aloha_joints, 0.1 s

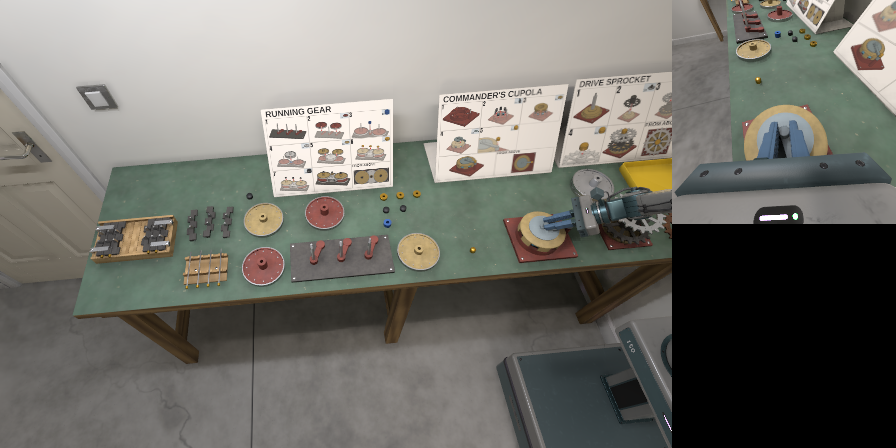R joints 49 29 -33 128 -82 -60 -145, 317 -422 93, 77 -19 -60, -23 -97 2, 15. Torso joints 522. Base. Camera 988 168 1127, -2 -53 -84, -100 9 -3
[0.856, 0.499, -0.578, 2.231, -1.436, -1.041, -2.523, 0.13, 0.522, 0.000, 0.000, 0.000]

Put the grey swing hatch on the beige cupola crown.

[0.859, 0.507, -0.576, 2.231, -1.429, -1.044, -2.531, 0.00, 0.522, 0.000, 0.000, 0.000]
